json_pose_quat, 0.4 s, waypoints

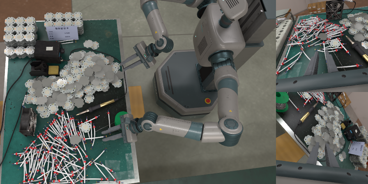R 614 170 125, 70 3 -72, 52 -71 47, 22. L 741 521 77, 76 3 -65, 4 -100 0, 24. Camera 763 798 1350, -15 -36 -92, -99 12 12
{"right": {"position": [0.614, 0.170, 0.125], "rotation": [0.130, 0.856, 0.355, 0.354], "gripper": 0.022}, "left": {"position": [0.741, 0.521, 0.077], "rotation": [0.009, -0.907, -0.020, -0.420], "gripper": 0.024}}

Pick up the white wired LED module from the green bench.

{"left": {"position": [0.782, 0.510, 0.017], "rotation": [0.012, -0.904, -0.025, -0.427]}}
